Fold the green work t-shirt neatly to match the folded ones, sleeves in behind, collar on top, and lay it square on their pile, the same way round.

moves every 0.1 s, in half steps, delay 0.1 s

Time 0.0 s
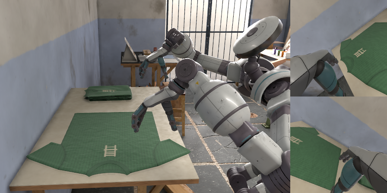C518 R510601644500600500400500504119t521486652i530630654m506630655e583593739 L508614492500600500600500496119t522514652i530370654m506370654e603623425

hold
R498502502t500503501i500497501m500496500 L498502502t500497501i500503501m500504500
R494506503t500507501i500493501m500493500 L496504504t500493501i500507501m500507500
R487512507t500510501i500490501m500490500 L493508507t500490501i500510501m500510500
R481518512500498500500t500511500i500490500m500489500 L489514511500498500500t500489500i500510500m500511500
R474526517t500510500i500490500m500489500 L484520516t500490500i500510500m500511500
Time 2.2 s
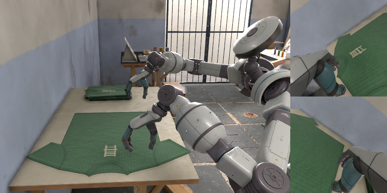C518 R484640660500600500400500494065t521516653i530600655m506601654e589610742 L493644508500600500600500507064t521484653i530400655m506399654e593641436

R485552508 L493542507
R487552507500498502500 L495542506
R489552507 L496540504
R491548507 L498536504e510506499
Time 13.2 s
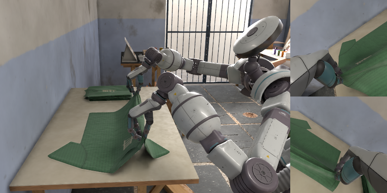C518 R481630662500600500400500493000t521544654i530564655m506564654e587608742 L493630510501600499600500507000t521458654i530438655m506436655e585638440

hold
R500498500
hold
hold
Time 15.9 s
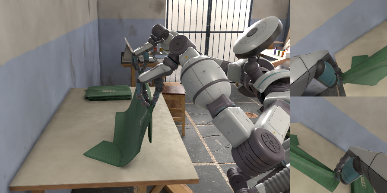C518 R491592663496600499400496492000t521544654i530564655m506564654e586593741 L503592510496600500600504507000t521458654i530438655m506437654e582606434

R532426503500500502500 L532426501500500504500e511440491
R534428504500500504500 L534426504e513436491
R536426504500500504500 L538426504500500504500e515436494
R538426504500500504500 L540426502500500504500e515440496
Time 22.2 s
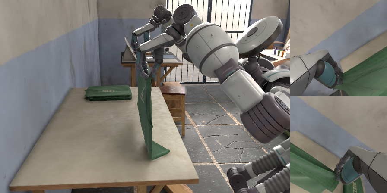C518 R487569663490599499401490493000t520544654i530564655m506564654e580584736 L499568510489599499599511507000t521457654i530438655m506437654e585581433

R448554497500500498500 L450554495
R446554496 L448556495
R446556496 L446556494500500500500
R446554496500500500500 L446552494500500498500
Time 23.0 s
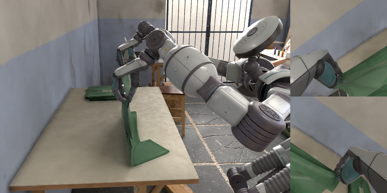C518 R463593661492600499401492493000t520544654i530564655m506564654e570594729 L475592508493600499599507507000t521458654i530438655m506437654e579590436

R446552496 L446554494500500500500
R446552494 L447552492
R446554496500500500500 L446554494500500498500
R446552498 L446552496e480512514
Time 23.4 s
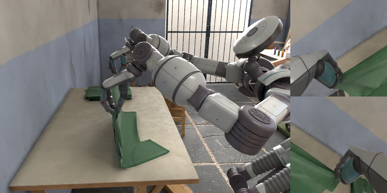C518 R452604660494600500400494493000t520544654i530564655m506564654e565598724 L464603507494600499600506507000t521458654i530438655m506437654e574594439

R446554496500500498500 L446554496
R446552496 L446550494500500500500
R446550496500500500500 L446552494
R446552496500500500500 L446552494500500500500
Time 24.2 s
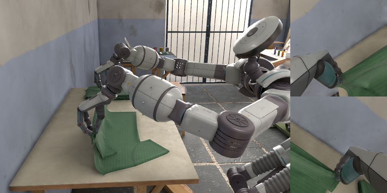C518 R430624659497600500400497493000t520544654i530564655m506564654e555604712 L442624506497600500600503507000t521458654i530438655m506437654e564601448

R444550496502500498500 L444550494500500500500
R444548496 L444548494
R444548496 L444548494500500500500
R448546497500500500500 L448546497
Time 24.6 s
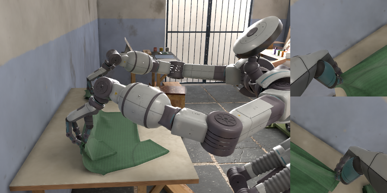C518 R417636658499600500400499492000t520544654i530564655m506564654e547607700 L429636505498600500600502507000t521458654i530438655m506437654e556604456

R452542497 L452540497498500500500
R458536498 L456536495
R462530498 L460532496
R466526498502502500500 L468528497500500500500
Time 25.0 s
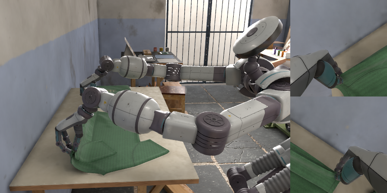C518 R408645658499600500400499492000t520544654i530564655m506564654e542608690 L419644504500600500600500507000t521458654i530438655m506437654e551607463

R472522497 L474522497
R478516498 L478516496
R484512500 L482514498
R488508501500500500500 L488510499
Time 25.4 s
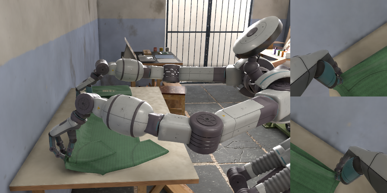C518 R402649657500600501400500493000t520544654i530564655m506564654e539608682 L413649503500600500600500507000t521458654i530438655m506437654e548609468

R492506501 L492506499
R494504499 L496502500e498494502
R498502500
L500500500
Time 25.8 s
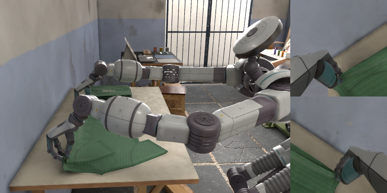C518 R400650657500600500400500493000t520544654i530564655m506564654e538608680 L412650503500600500600500507000t521458654i530438655m506437654e547609469

hold
L500500500
hold
hold
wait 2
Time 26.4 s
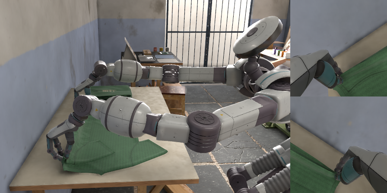C518 R400651657500600500400500493000t520544654i530564655m506564654e538608680 L412650503500600500600500507000t521458654i530438655m506437654e547608469

R502496500 L502498500
R504494500 L504494500
R508490501 L508490501
R510488501 L512486501
R514484501 L514484501
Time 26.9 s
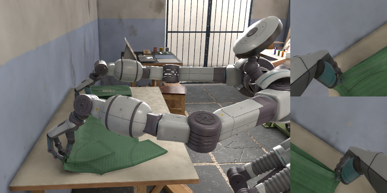C518 R401649657500600501400500493000t520544654i530564655m506564654e538608681 L413649504500600500600500507000t521458654i530438655m506437654e548608468

R518480502 L518480500
R522476502500500502500 L522476500
R526472501 L526470501500500502500
R530468501 L530468503
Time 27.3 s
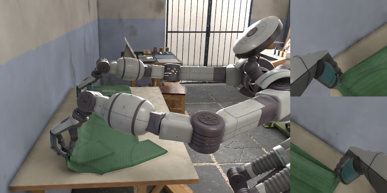C518 R405645657499600501400499493000t520544654i530564655m506564654e541607687 L416645504499600500600501507000t521458654i530438655m506437654e550607464

R532466501498498500500 L534464504
R536464502498498502500 L538462504
R540462502 L540460504500498502500e523482470
R542460502 L542462504e527484469
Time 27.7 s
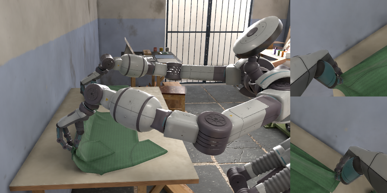C518 R411639657497600500400497493000t520544654i530564655m506564654e545607696 L423638504498600499600502507000t521458654i530438655m506437654e554605459

R542460502500500500500 L544462503e527486471
R542462502500500502500 L544462503502502500500e527486471
R542462502 L542462504
R544462505 L544462505500500500500
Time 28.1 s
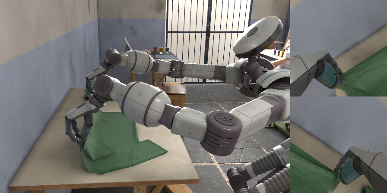C518 R420630658496600500400496493000t520544654i530564655m506564654e550605705 L432630505496600499600504508000t521458654i530438655m506437654e560602452

R544460505498500500500 L544460505
R544462503 L546460503500500502500
R544462505500500502500 L546462503
R546464503 L546466505
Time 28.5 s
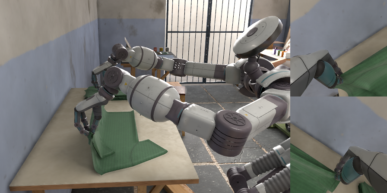C518 R430622658495600500400495493000t520544654i530564655m506564654e556603714 L443621506494600499600506508000t521458654i530438655m506437654e566599446

R546468505 L548468505500500500500
R548474505500500500500 L548472505500500502500e527488477
R550478503 L550478503e533488473
R552480505500500502500 L554482504500500500500
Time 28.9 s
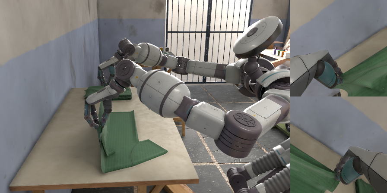C518 R438616659493600500401493493000t520544654i530564655m506564654e560602719 L451616507493600499599507508000t521458654i530438655m506437654e570598443

R552480503 L556482504500500502500
R556490506 L556490504
R556494506498498500500 L556492504
R556502506498498502500 L556500506502500500500
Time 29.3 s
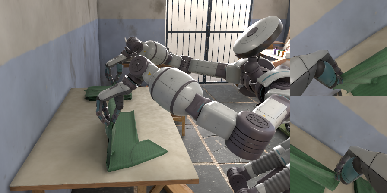C518 R451612660491600500401491493000t520544654i530564655m506564654e569602728 L464612508491600499599509508000t521458654i530438655m506437654e578597436

R554510506500500502500 L556508506
R554516504 L556516504500500502500e539500476
R552522503500500500500 L554522504
R550528505 L550526503
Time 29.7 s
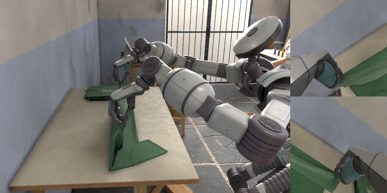C518 R461614661490599500401490492000t520544654i530564655m506564654e575603733 L474614509490599499599510508000t521457654i530438655m506437654e584598432

R548528505498500502500 L548528505500500500500
R544532505 L546532505500502502500
R544536505500500502500 L546534503
R542538504 L544538503500500502500
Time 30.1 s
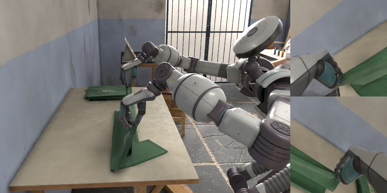C518 R471620662488599499401488493000t520544654i530564655m506564654e583606739 L484620509488599499599512508000t521457654i530438655m506437654e592599428

R542540502 L542540502
R540540502500500502500 L542542504500500502500
R540542504 L542540502
R540540504 L544540505
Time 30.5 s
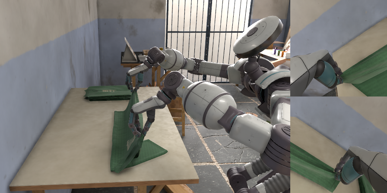C518 R479628662486599500401486493000t520544654i530564655m506564654e591609744 L493628510486599499599514508000t521457654i530438655m506437654e599601424

R540540504500500502500 L542538502500500502500
R538538502 L540538504
R536536504500498502500 L536536502500500502500
R532530503 L532532501500500502500
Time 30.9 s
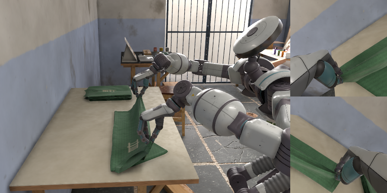C518 R488636663485599499401485493000t520544654i530564655m506564654e599611748 L502636511485599498599515508000t521457654i530438655m506437654e606603422

R528528503498500502500 L528528501
R522524502 L524524503
R518522502 L520522502500500500500
R514516501 L514516501500500502500
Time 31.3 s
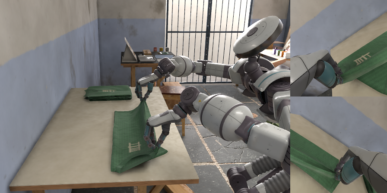C518 R494643663483599499402483493000t520545654i530564655m506564654e607612751 L509643511484599498598516508000t521457654i530438655m506437654e612604420

R512514501e513494507 L512514501
R508510501 L510510501e506494499
R506506501 L506506499
hold
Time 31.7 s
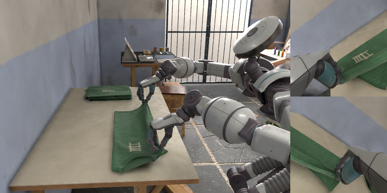C518 R496645664483599499402483493000t520545654i530564655m506564654e608611752 L511645511483598498598517508000t521457654i530438655m506437654e614603419

hold
L500500500
R500500500500500502500
hold
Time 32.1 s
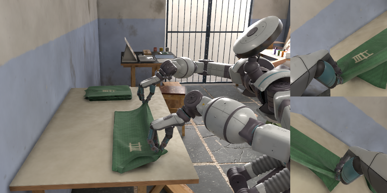C518 R496646664483599499402483493000t520545654i530564655m506564654e609611752 L511646511483599498598517508000t521457654i530438655m506437654e614603419

hold
hold
L500500500
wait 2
Re496518496
Re498532496
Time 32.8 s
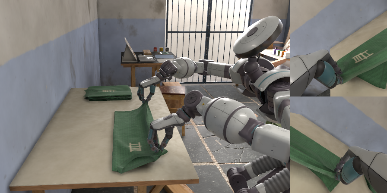C518 R496646664482598498402482493000t520545654i530564655m506564654e609611752 L511646511483599498598517508000t521457654i530438655m506437654e614603419

Re497536494
Re499536494
Re497536492
Re497534492
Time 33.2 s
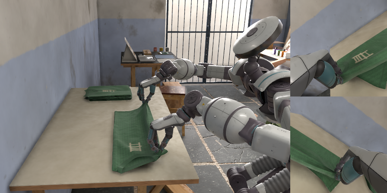C518 R496646664482598498402482493000t520545654i530564655m506564654e608620750 L511646511483599498598517508000t521457654i530438655m506437654e614603419

Re495538489
Re493540487
Re495542487
R500500498e494542485
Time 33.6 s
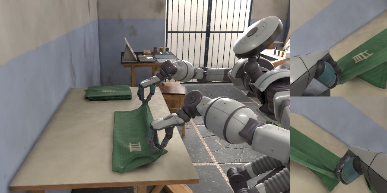C518 R496646664482598498402482493000t520545654i530564655m506564654e608628748 L511646511483599498598517508000t521457654i530438655m506437654e614603419

Re492544483
R500500498502500500500e492546481
Re492548479
Re492550477
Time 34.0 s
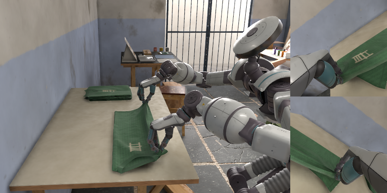C518 R496646664483598499402482493000t520545654i530564655m506564654e607635746 L511646511483599498598517508000t521457654i530438655m506437654e614603419

Re491552475
Re489554473
Re489554469
Re488556465
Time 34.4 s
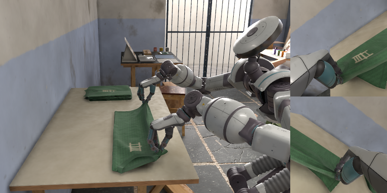C518 R496646664482598499402482493000t520545654i530564655m506564654e605649739 L511646511483599498598517508000t521457654i530438655m506437654e614603419

R498498500e488556463
Re486556460
R500500500500500502500
R502502498501500506500e507520491
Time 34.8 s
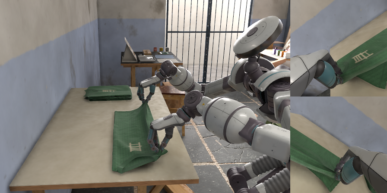C518 R496645664482598499402482493000t520545654i530564655m506564654e603658733 L511646511483599498598517508000t521457654i530438655m506437654e614603419

R504498500501500512500 L502498500500500502500
R504500498498500516500
R504500500498500522500 L502500500500500502500
R506502499497500528500 L502502500500500504500
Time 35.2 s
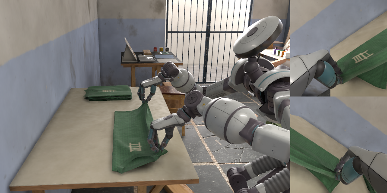C518 R496645664473596498404473493000t520545654i530564655m506564654e609662733 L511646511482598498598518508000t521457654i530438655m506437654e614603419

R506502501499500532500e564534505
R506502501498500534500 L504500498500502504500
R506502499496500534500
R506502499497500532500 L502500498500500504500
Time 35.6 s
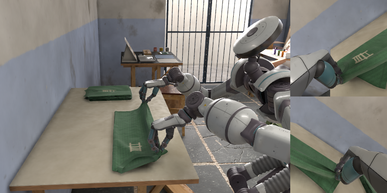C518 R497645663453588497412452493000t520545654i530564655m506565654e622669733 L512646511479598498598521507000t521457654i530438655m506437654e616603419

R506504499497500532500e565550479 L502500500502500504500
R504504498497500532500e561572454 L502500500500500504500
R504502498499500530500e551602417 L502500498500500502500
R502502498499500524500e538618385 L502502498500500502500
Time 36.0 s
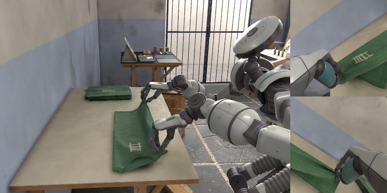C518 R497645663436577495423436494000t520546653i530564655m506565654e631677729 L512646511477597499597523507000t521457654i530438655m506437654e617603418

R502504500498500518500e526598392
R500502500499502512500e516562423 L500500500500500502500
Re508530461
R500500500
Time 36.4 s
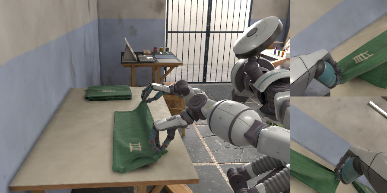C518 R497645663427568495432426495000t520546653i530564655m506565654e637696710 L512646511476597499597524507000t521457654i530438655m506437654e618603418

hold
hold
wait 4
R502500500 L502500498
R504500500 L504500498
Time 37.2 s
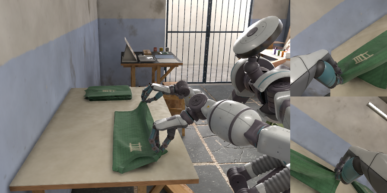C518 R497645663426567495433426495000t520546653i530564655m506565654e637697708 L512646511476597499597524507000t521457654i530438655m506437654e618603418

R508500501 L508502501500500498500
R512502501 L512502501500500496500
R516504502500498498500 L514504499500500496500
R518506502 L516504500500500496500
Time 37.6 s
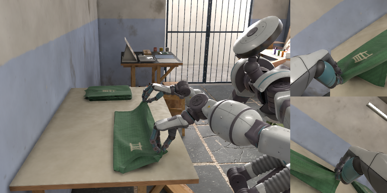C518 R499646663426567495433426495000t520546653i530564655m506565654e640697709 L514646511477597499597523507000t521457654i530438655m506437654e619603418

R520504502498500496500 L518506502501500494500
R520506502e516502500 L518506502499500494500
R520508502500500496500e516500502 L518508500499500494500
R520512502501500494500 L518510500501500494500
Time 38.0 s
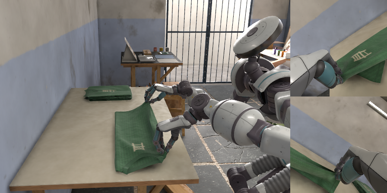C518 R503647664428569494431428495000t520546653i530564655m506565654e644697710 L518648511481598498598519507000t521457654i530438655m506437654e620603418

R520510502501500492500 L518512502501500494500
R518512502501500492500 L516514502501500494500
R516516502501500492500 L514514501
R514516501501500492500 L514516499500500496500
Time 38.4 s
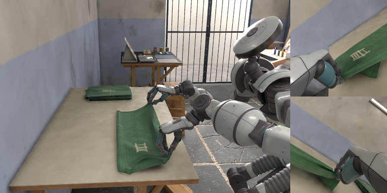C518 R507649664431572495428431495000t520546653i530564655m506565654e646695712 L521650512484599499599516507000t521457654i530438655m506437654e621603417

R514516501501500492500 L512516499500500496500
R512516501501500490500 L512518501500500496500
R510518501501500488500 L510518501500500496500
R508516501501500490500 L508518501500500496500
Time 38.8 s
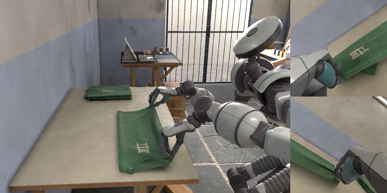C518 R510653664435576495424435494000t520546653i530564655m506565654e648694714 L524653512487599499599513507000t521457654i530438655m506437654e622603417

R506514501501500492500 L506516501
R506512501501500494500 L504512500500500498500
R504508500500500496500e500500498 L502508500
R502506500500500496500 L502506500
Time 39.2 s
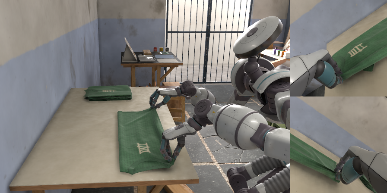C518 R511656664440580495420440494000t520546653i530564655m506565654e648693715 L525657512489599499599511507000t521457654i530438655m506437654e622603417

hold
hold
hold
hold
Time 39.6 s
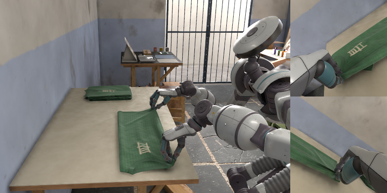C518 R512657664441581496419441494000t520546653i530564655m506565654e648693715 L525658512489599499599511507000t521457654i530438655m506437654e622603417

hold
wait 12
R502500500
Rt504523491i499486494m500497497 L500500500500500498500t503475490i499512495m500502497
R502498500t502499498i499509500m500514500 Lt501498498i500490501m500487500
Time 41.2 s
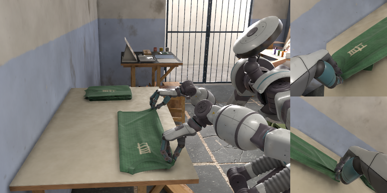C518 R512657664441581495419441494000t520546653i530564655m506565654e648693715 L525658512489599499599511507000t521457654i530438655m506437654e622603417

Rt502479500i499527500m500525501 L500498500t500520500i500472501m500473501
R502496500t502473500i499527500m500521500 Lt500526500i499472500m500477500
R502496500t501475501i499519499m500517500 L500496500i499479499m500484500
R502494500t500489500i500511499m500510500 Lt500510500i500488499m500490500
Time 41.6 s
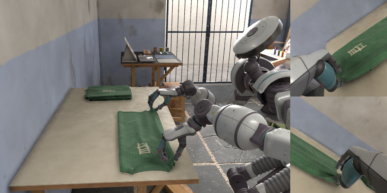C518 R512656664441581496419441494042t522526653i530589655m506588654e648692716 L525657512490600500599510507043t522476654i530412656m506412654e622603417

R502494500500500496500t500497500m500506500 Lt500502500i500494499
R502494500 L500498500t500499500i500497500m500496500
R502494500500500496500i500501500 L500494500
R504494500501500494500 L500492500498500498500
